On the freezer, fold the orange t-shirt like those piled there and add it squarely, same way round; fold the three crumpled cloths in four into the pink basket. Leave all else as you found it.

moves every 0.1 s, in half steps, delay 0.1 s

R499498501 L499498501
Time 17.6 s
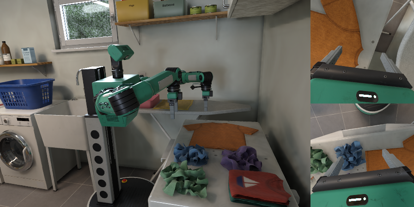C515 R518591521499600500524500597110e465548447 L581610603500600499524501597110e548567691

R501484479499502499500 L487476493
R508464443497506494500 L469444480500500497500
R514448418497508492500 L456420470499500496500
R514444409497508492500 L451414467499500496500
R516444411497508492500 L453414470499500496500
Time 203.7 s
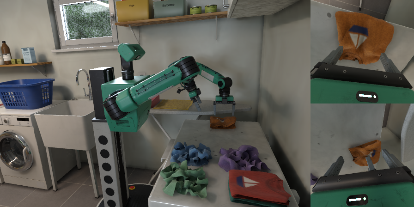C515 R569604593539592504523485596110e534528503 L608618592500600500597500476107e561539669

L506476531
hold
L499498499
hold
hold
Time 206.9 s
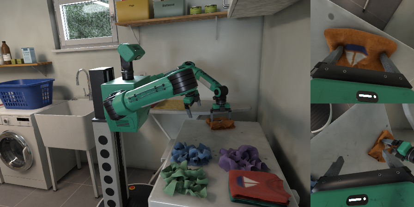C515 R555603566526592529560461570110e523536462 L604634597500600500600500503107e561547674

R492502486 L453504496501468501500
R492502486501504499500 L453504496501466501500
R490502484501504499500 L451504496500466500500e496490501
R490502484501504499500 L449504497500466500500
R490502484501504499500 L446504500501466501500e497506508
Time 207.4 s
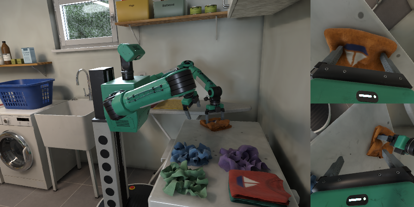C515 R553604563529591529562459567110e521536458 L593634596501600500595499531106e559545676

R492502486501506499500 L446504500500466503500e497520517
R492502486501506499500 L446506500500468500500e497516514
R492502486501504499500 L445504501500468500500
R490502484503504497500 L443504503501466501500
R490502484503504497500 L445504504501466501500
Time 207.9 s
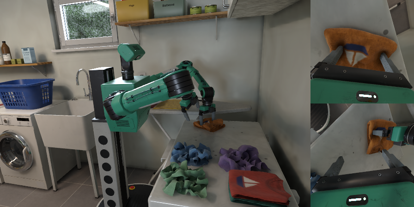C515 R551604559531590529564457563110e519536454 L580634595501600500582500557106e558546680

R490502484501504499500 L446504503501468501500
R492502486501504499500e489500486 L446504506500468500500
R492502486501504499500e489500486 L446504506500466500500e496494504
R490502484501504499500e489502486 L448504507501466501500e497492503
R490502484501506499500 L451504507501466501500e497496503
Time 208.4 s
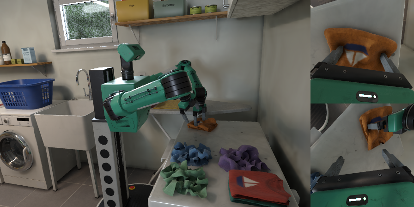C515 R549605555534589530566455560110e516537450 L567634597501600499561500579106e556544683

R490502484501504499500 L451504507501468501500e497500506
R492502486501504499500 L451504510501468501500e497500506
R493502490503504497500 L453504510501466501500e497500506
R494500494503504497500 L456504510501468501500e497500506
R497500497501504499500 L458504508501480501500e499500507
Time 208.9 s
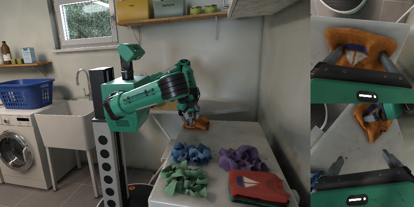C515 R547606552537588530567453557110e513537447 L556634598501600500536500593107e554543684

R499498499501506499500 L460502508e500504503
L463504508e500502506
R499498501501504499500 L466504508e500502503
R499498501501504499500 L469502508500500500500e497500503
R497498500501504499500 L473504507
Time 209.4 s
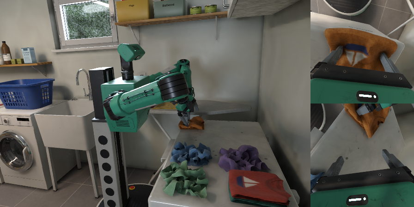C515 R547606551539587529569451553110e513538446 L547634600500600500527500596107e553543686

L482504504
R499498499501502499500
hold
R497500500
hold
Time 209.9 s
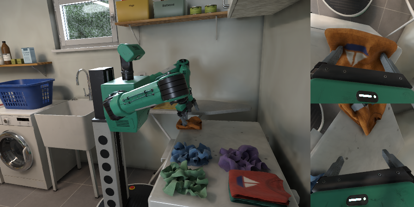C515 R547606551541587529570450551110e513538446 L544634601501600500527500596107e553543686

L496502501
L487502504
L480504506
L475504506
L475502506
L482502504
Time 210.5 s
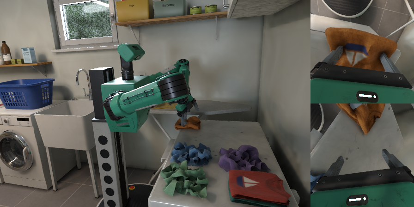C515 R547606551541587529570450551110e513538446 L541634602501600500527500596107e552543687

hold
hold
hold
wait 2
L496484501
L496464501
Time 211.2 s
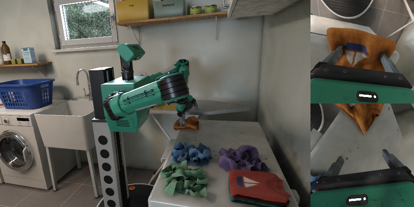C515 R547606551541587529570450551110e513538446 L539634602500600500527500596107e552543687

L497452500
L501448499500502500490e482472510
L517446500500514500500
L534442500500528500489
L541440501500536500500
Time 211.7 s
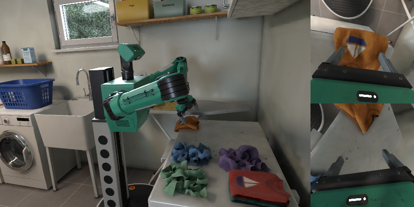C515 R547606551541587529570450551110e513538446 L540623603500600500531500595097e548537690

L544438501500538500490
L544440501500536500500
L541444501500534500500
L524464501500522500500e493488499
Le497490497
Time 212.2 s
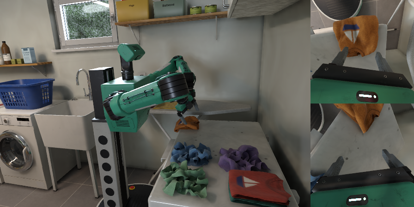C515 R547606551541587529570450551110e513538446 L552608603500600499560501580077e543535695

L499498499
hold
hold
hold
B497501500
B487506500
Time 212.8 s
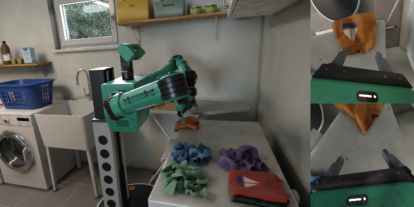C515 R547606551540587529570450551110e513538446 L553606603500600499563501578077e542534694

B474512500
B461517500
B451521500
B445524500
B444525500
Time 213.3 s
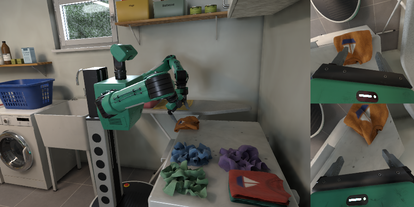C515 R531606563541587529570450551110e500537456 L537606615500600500563500578077e529534705

B447523500
B454520500
B464516500
B477511500
hold
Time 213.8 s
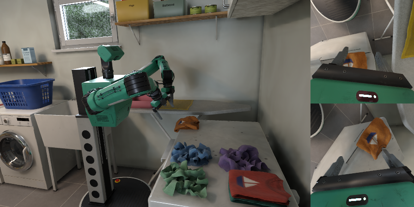C515 R510606580541587529570450551110e478538473 L516606631500600499563501578077e508534721

hold
hold
hold
hold
hold
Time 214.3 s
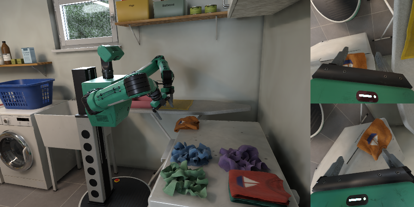C515 R511606580540587529570450551110e476538475 L516606631500600500563501578077e506534723

hold
hold
B498500500
B489500500
B475500500
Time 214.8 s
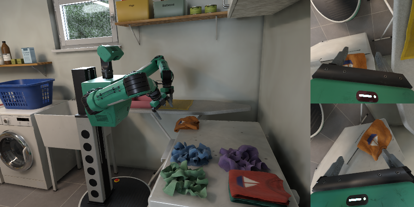C515 R510607580540587529570450551110e476538475 L516606632500600500563501578077e505534723

B464500500
B464500500
B475500500
hold
R513506496
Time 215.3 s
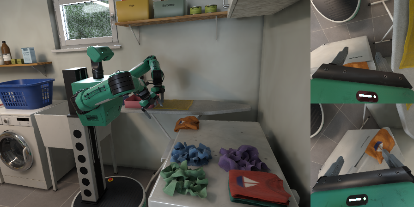C515 R493605584541586529569449551110e461538478 L499605636501600499563500578077e491534727

hold
hold
hold
hold
hold
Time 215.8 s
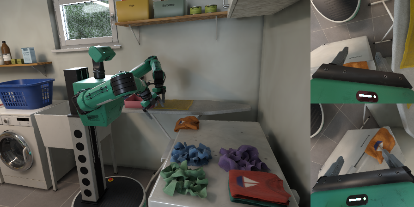C515 R495606584541587529570450551110e461538478 L501606635500600499563500578077e491534727

hold
hold
hold
R504508501501506496496 L504508496501512490497
R513516504503510492492 L514518492503524480500
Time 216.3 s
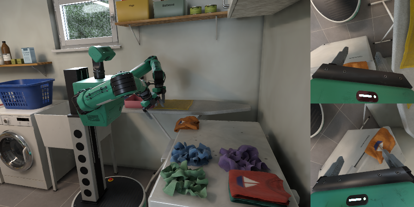C515 R496606584541586529570450551108e461538478 L502606635500600499563500578077e491534727

R517522506503512489500 L520522489504528476500
R517522506503512489496 L521522487504528476500
R516520507504512490500 L520522489503528475500
R516520507506514489496 L518522490503528475496
R517520506504514487500e521520516 L518520487503530475500
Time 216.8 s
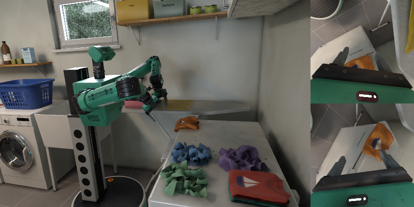C515 R501612585552581527570442541094e466542481 L507612633522598500579482559070e494534723

R516520507503512489495 L518520487504530476500
R517520506504512490500 L518520487504528476500e513502484
R517520506504512490496 L518520487504528476497e513506487
R516520504503512489500 L520520486504528476500e514510492
R514518506503512489496 L518520487501528476500e511514494
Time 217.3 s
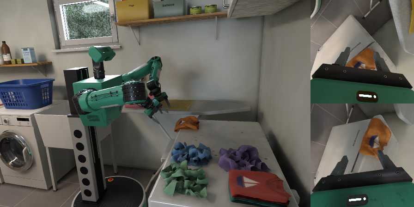C515 R506618587562575523568434531085e471549486 L513618629542591495585463536067e498536719

R514520506504514490500 L518520487501528476500e511520494
R514520506504514490496 L518518487504528476497e516534499
R516520504503512489500 L517520486504528476500e516540501
R517520506503512489496 L517520486504528476500e513546507
R517520506504512487500 L516520484503528475500e510556516
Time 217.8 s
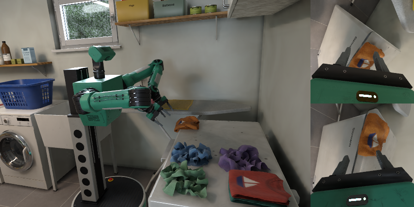C515 R510623588571568517564427522073e477557491 L518624626558580484582444513064e501542718

R514520506506512489496 L516518484503528475497e507560516
R514520506504514490500 L516518484504528476500e504552516
R514520506504514490496 L516518484504530476500e497552520
R516520504503512489500 L516520484504530476500e494554523
R516518504503512489495 L514518486503528475496e492554523
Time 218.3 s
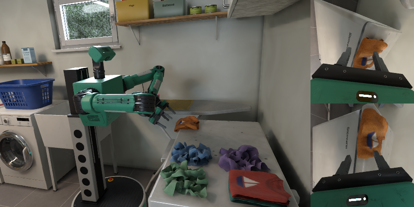C515 R515629590579560511559420512065e481566497 L523629622568567470568427491061e502556722

R514518503503512489500 L514518486501528476500e489546520
R513520504504512490496 L513518484503528477500e486548523
R514520503504514490500 L514518483504530476500e483550525
R513518504504512490500 L511518483503528477500e483548523
R508510503503508492500e506516517 L507510490501518484500e490530516
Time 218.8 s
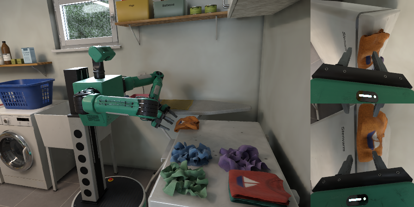C515 R519634591585552503552415503056e484574503 L527635618571553454546415474057e499569728

hold
hold
hold
R508502497500500500510 L508502494500500500509
R520506497500500500520 L518506490500500500519
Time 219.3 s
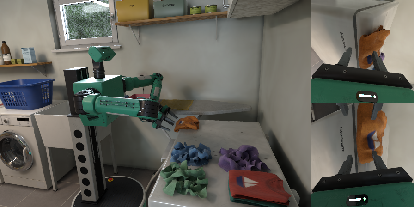C515 R520636592587550502550413501056e485576506 L528636617571550450541413471061e498573730

R525510497e500496497 L524510487
R525510497e501492501 L523510486
R524504499 L521506487
R524500499 L521500487
R524496499 L521496487
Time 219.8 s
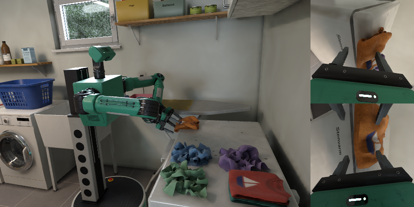C515 R527638591587550502550413501076e485575506 L534638614571550450541413471076e500573727

R523496497500500500492 L518496487500500500492
R513492499 L510490493
R500484500500500500492 L501484499500500500487
R493480499 L494480503
R493480499500500500492 L493480501500500500492
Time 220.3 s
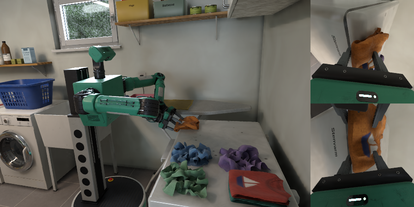C515 R531636591587550501550413501060e485574506 L538636612571550450541413471059e502572725

R493482499 L493482501
R493482499500500500488 L496482501500500500489e499486499
R493486499 L494486503
R493488499500500500488 L493488501501500499488
R493492499 L494492503
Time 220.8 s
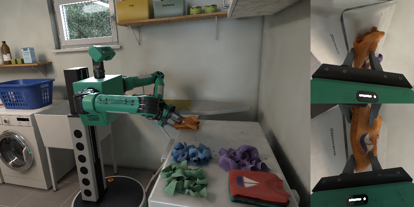C515 R530632591586550501550414501030e485571505 L537632613571550450541413471030e501569726

R493492499501500499490 L494492503500500500490
R492496497501500499490 L494496503500500500490
R492502497500500500491 L493500501500500500491
R492506497500500500491 L493504501500500500491
R493506499 L494506503500500500495
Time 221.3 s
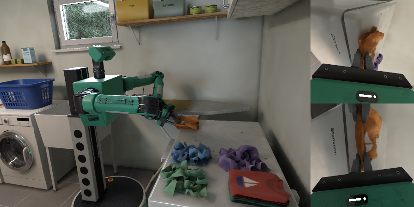C515 R528632591587550502550413501009e485571504 L535632614571550450541414471010e500569727

L494504503500500500495
hold
hold
hold
hold
L499498499
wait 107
R501478499500500503500 L500478497501500501500
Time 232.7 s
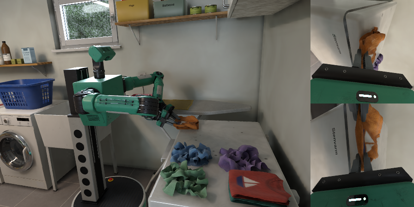C515 R528633591587550502550413501009e485572504 L535633615571550450541414471006e499569728

R506458497500500506500 L504458496501500504500
R507448496503500506500e493458487 L507448496501500507500
R507452496503500506500 L507450496501500507500
R511452497501500507500 L511454494501500507500e499454490
R516456496501500507500 L517456494503498506500e501452490
